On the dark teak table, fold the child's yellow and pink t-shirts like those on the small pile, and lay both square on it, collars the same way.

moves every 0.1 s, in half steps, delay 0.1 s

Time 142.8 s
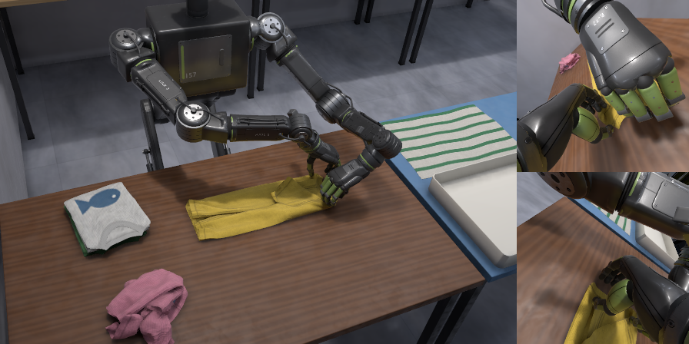C543 R566779553495600498596505527037t515521624i521573625m504573625r487573622l472576610e470723540 L575778528488599496593512535036t515479624i521427625m504428625r488427622l472425609e577749602

R494516500 L494518500
R494510500 L496510501
R496504501 L496504501
hold
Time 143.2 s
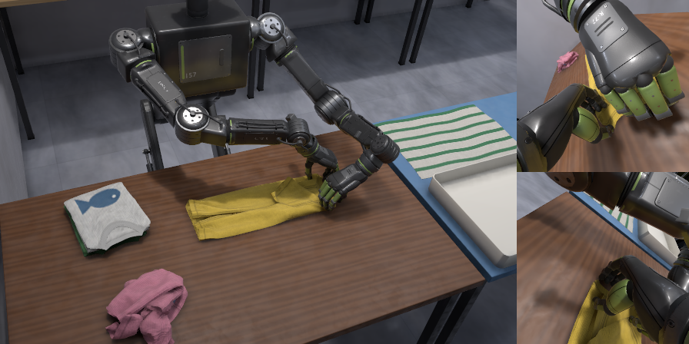C543 R565783553495600498596505527037t515521624i521573625m504573625r487573622l472576610e469726540 L574782528488599496593512535036t515479624i521427625m504427625r488427622l472425609e576750602

hold
R499500501 L499500501
R497502500
R497502500
Lm500501500
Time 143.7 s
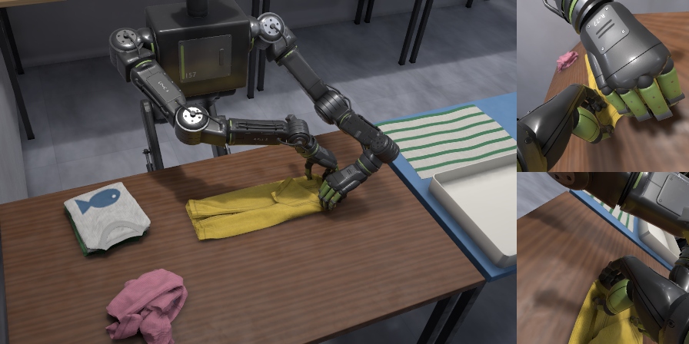C543 R565783553495600498596505527037t515521624i521573625m504573625r487573622l472576610e469726540 L574782528489599496593512535036t515479624i521427625m504427625r488427622l472425609e576750602

hold
hold
Rt500499500
Lt500500501
R496498501
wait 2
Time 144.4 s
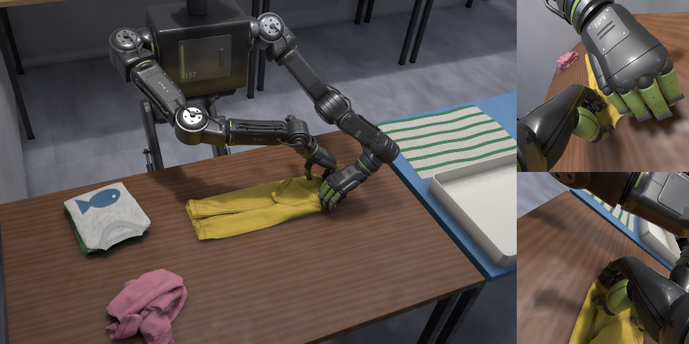C543 R565784553495600498596505527037t515521624i521573625m504573625r487573622l472576610e469726540 L574782528489599496593512535036t515478625i521428625m504428625r488427622l472425609e576750602

hold
R499500501
R499504501 Lt499501499m500499500
hold
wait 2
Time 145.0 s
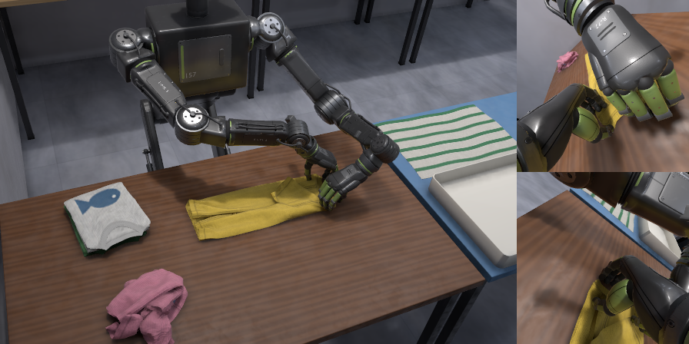C543 R565784553495600498596506527038t515520624i521573625m504573625r487573622l472576610e469727540 L574782528489599496593512535036t515479624i521428625m504427625r488427622l472425609e576750602

hold
L497502500
L497506500
hold
Rt501500501 Lr500504500l500504500
Lt500496500i500503500m500501500r500506500l500506500
Lt500492499i499505499m500502499l500505500
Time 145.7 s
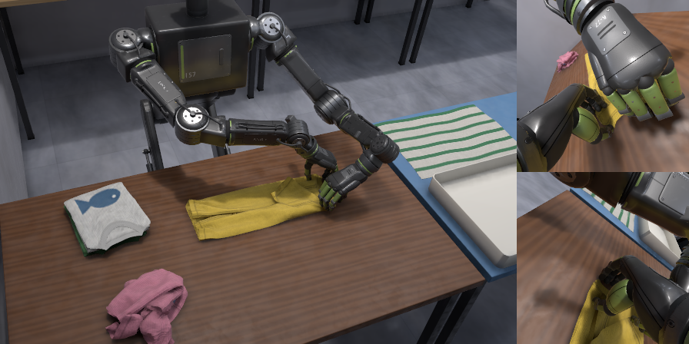C543 R565784553495600498596505527037t515521625i521573625m504573625r487573622l472576610e470727540 L574782528489599496593512535036t515479624i521428625m504427625r488430622l472428609e576750602

R497502500 Lt500491499m500503499
Rt501500500 Li500503499m500503500r500502500l500501500
Lt500498500i500501500l500502500
Lt500501501r500502500
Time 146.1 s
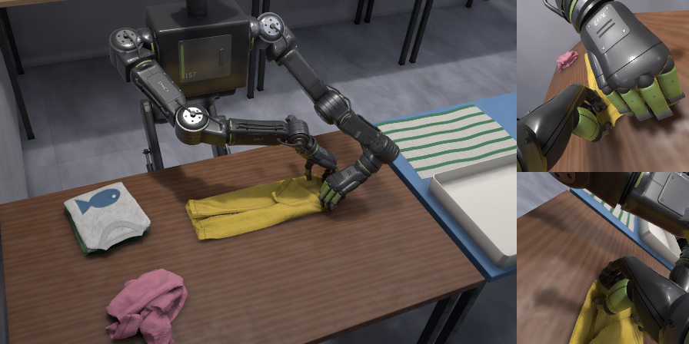C543 R565784553495600498596506527037t515521625i521573625m504573625r487573622l472576610e470726540 L574783528489599496593512535025t515472623i521433624m504429625r488434622l472432609e576750602

Rt500503500i500496500m500497500r500497500l500497500 Lr500502500l500502500
R494502500t500505499i500499500m500499500r500494500l500494500 L496500501t500496500i500503500m500503500l500502500
R492500500t500505500i500497500m500497500r500496500l500498500 L493500501t500494499i500504500m500504500r500502500
R490500498t500502500r500495500l501495500 L490500501t500493498i500505499l500502500
R490500498t500504499i500498500 L490498498t500493498i500504499m500504499r500503500l500503500
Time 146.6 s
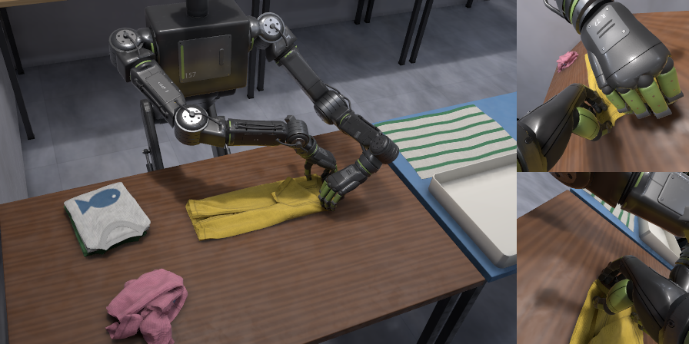C543 R564784553495600498596506527031t515524624i521571625m504571625r487569622l472572610e468727539 L573783528488599496593512535019t515468623i521436625m504432625r488436622l472434609e575751602

R492500500t501509498i500495499m500497499r500496500l500495500 L490498498i500504500m500504500
R490502498t501511497i500494499m500497499 L492498500i500502500r500502500
R490500498m500497499 L492498500i500502500m500502500r500502500l500502500
R492500500i500496500m500498500r500499500l500498500 L490498498t500497500i500502500m500502500r500502500l500502500
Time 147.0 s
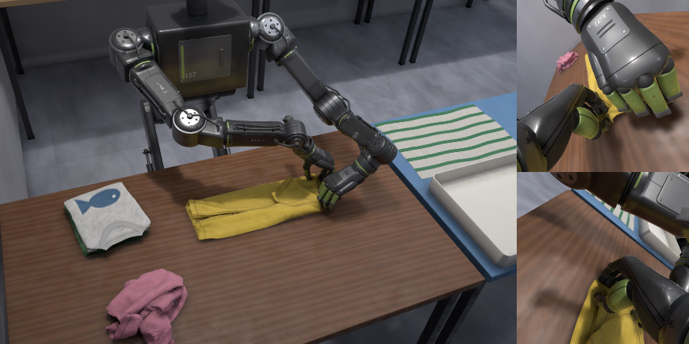C543 R563784552495600498596505527019t516532623i521566625m504567624r487565622l472567610e467727538 L572782527488599496593512535011t515464622i521440624m504436625r488439622l472436609e575751602

R492500500t500504500m500498500r500498500 L492500500i500502500r500502500
R492498500t500503500m500498500l500498500 L494500500t500496500m500502500r500502500l500502500
Rt500503500i500497499m500497500r500498500l500498500 L494498500i500502499m500502500r500502500l500502500
Rt500503500i500496499m500497500r500497500l500497500 Lt501496499i500502500m500502500r500502500l500502500
